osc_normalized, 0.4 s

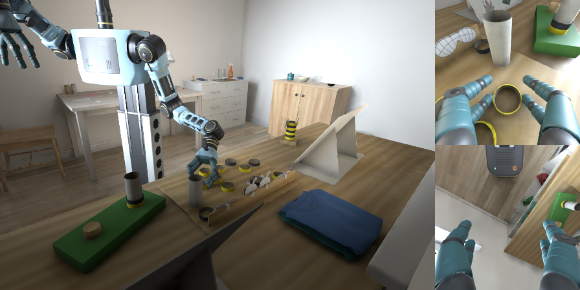R 474 29 425, 0 0 -100, 0 100 0, 112, tips 19 -66 131, 19 66 131, -19 66 131, -19 -66 131. L 296 548 34, 79 5 -61, 6 -100 0, 48, tips 19 32 131, 19 -32 131, -19 -32 131, -19 32 131. Base. Camera 959 823 478, -88 -28 -39, -32 95 3

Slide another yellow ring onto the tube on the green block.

[0.000, 0.000, 0.000, 0.000, 0.000, 0.000, -1.00, 0.000, 0.000, 0.000, 0.000, 0.000, 0.000, 0.000, 0.000, 0.000, 0.000, 0.000, 0.000, 0.034, -0.024, 0.229, -0.002, 0.002, -0.020, 0.14, 0.000, 0.004, 0.003, 0.000, -0.012, -0.001, 0.000, -0.007, 0.000, 0.000, 0.006, 0.000, 0.000, 0.000, 0.000]
